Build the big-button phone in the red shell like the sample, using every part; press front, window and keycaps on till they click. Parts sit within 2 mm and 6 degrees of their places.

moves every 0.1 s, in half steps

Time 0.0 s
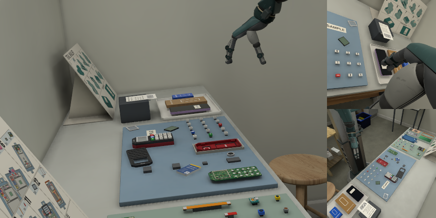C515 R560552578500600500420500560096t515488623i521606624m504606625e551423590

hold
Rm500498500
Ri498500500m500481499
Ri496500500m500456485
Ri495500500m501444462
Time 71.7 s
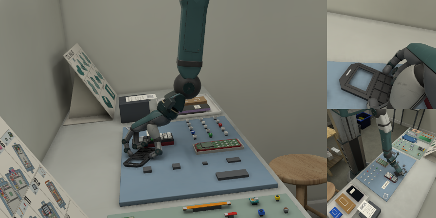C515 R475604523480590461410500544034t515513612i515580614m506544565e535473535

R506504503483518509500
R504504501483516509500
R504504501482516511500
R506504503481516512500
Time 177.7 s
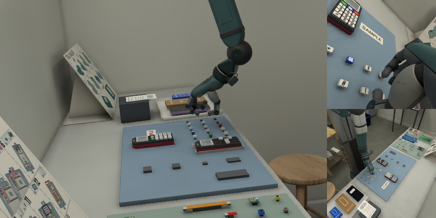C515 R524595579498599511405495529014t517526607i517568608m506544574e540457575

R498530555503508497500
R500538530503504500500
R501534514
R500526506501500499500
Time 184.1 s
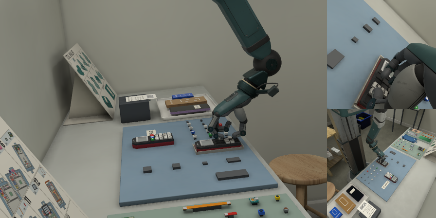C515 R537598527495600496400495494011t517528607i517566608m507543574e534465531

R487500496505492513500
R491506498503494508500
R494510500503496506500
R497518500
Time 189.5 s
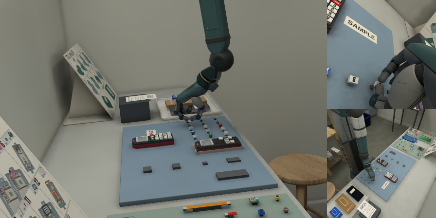C515 R513599584499600508406496533000t518534607i519555608m507544569e540461576

R519462450497494500500
R525476428496490499500m500500497
R530490414494486500500
R534498406494486500500m500500497
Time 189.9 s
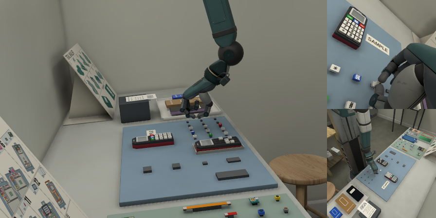C515 R519595568498600505403497525000t518534607i519555608m507544566e537455568

R536502403494484500500
R534502404494482500500
R534500404494480497500m500501498
R535500402494478497500
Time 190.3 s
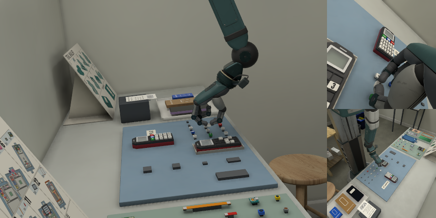C515 R526595547499600501401498511000t518534607i519555608m507544563e533457553

R532504408494480497500
R527510419494482497500
R521516441496486499500
R511520464497492500500
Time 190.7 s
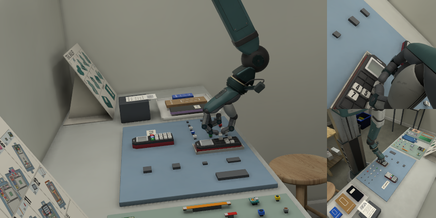C515 R532597533500600498400500499001t518534607i519555608m507545563e533460538

R503516484
R500508494
R501502499
hold
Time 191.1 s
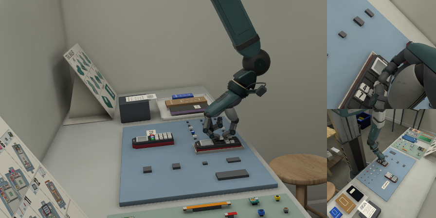C515 R532599531500600497400500498001t518534607i519555608m507545563e533463536

hold
R501506499
R501510499
R501508499500500500500
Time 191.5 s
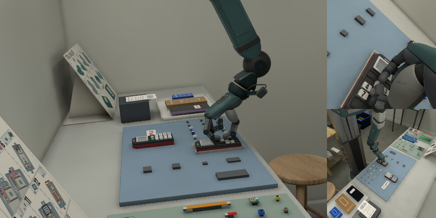C515 R532600531500600497400500498001t518534607i519555608m507545563e533464535

hold
hold
Rt501504498i501495498
Rt500501499i500498499
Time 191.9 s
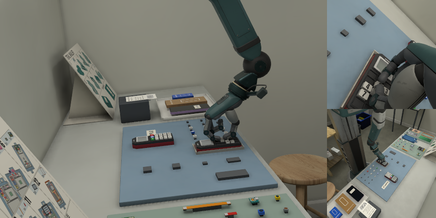C515 R532600531500600497400500498001t517534606i519555608m507545563e533464535

Rt500499500i500501500
Rt500496500i500503500
Rt500494500i500506500
Rt500490500i499510499m500499505
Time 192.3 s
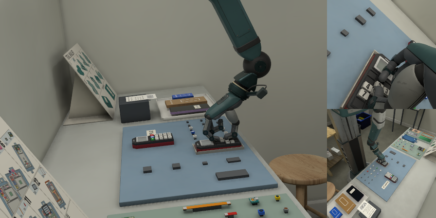C515 R532601531500600497400500498007t517530606i519559608m507545563e533464535

Rm500498507
Rt500496500m499499509
R500498500t500502500
Rt500504500m500501505
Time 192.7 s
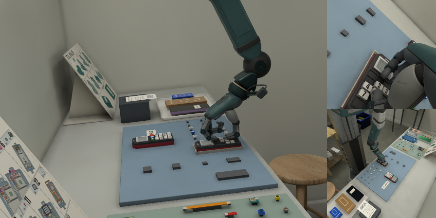C515 R532600531500600497400500498014t517525606i518565607m506543571e533464535

R500498500
R500496500m500500502
R500494500
R497492500501498501500
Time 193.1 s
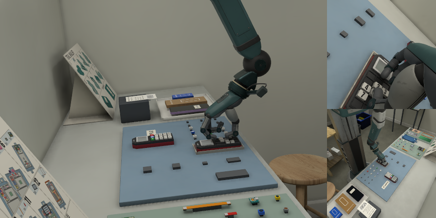C515 R532599531500600497400499498011t517528606i518566607m506543574e533463535

R494490500502498504500
R489492498500496508500
R481498497502496513500
R483504498503496511500
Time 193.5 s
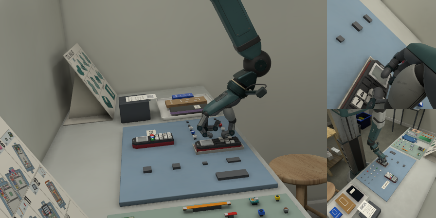C515 R529598531494600499400494495011t517528606i518566607m506543574e533464535

R489510498502496507500
R494518497502498504500
R499524499
R501526501
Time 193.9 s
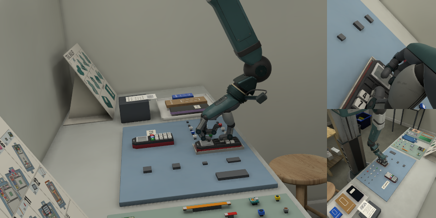C515 R528601530490600500401490493010t517529604i518566607m506543574e534467535

R500530500
R497530500
Rt501497505
hold
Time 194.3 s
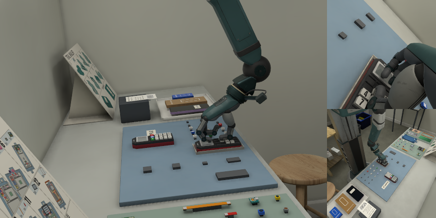C515 R528601531493600500401493493008t517531602i518566607m506543574e534467535

Rt501495506
Rt500495507
Rt500494508
R496526499t500491509i499502500
R496514499t500490509
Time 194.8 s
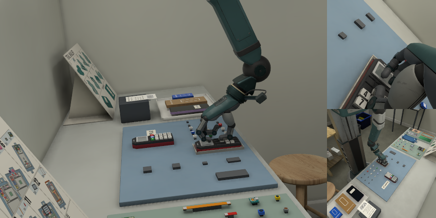C515 R528601531492600500401492493009t517531603i517566607m506543574e534467535

R497500500t500489510
R500480506499502504500t500489508
R506466514500504503500t499490506
R510470542501510501500t499498500
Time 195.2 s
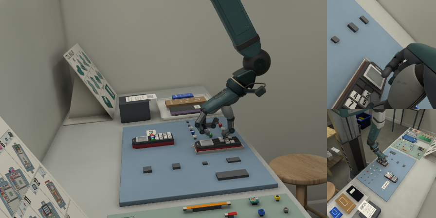C515 R528596533491600500401491496021t517520612i517568607m506543574e533463536

R513484572506518500500t500505496
R516494593506524497500t500507494
R518498605506526497500t500505496
R519500610507528495500
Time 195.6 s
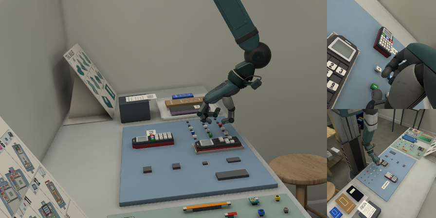C515 R532594554494600506401493514015t517526607i517568607m506543574e534461554

R521502608507528495500
R519508601507524495500
R517518591505522494500
R512530565504516496500
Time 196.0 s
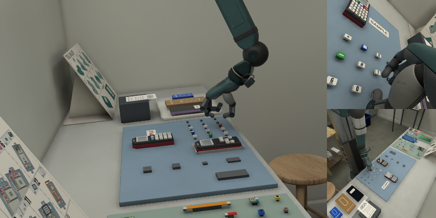C515 R536597574499600510405496531014t517526607i517568607m506543574e540461573

R508538539503508497500
R504536520501504499500
R502528507
R501516501
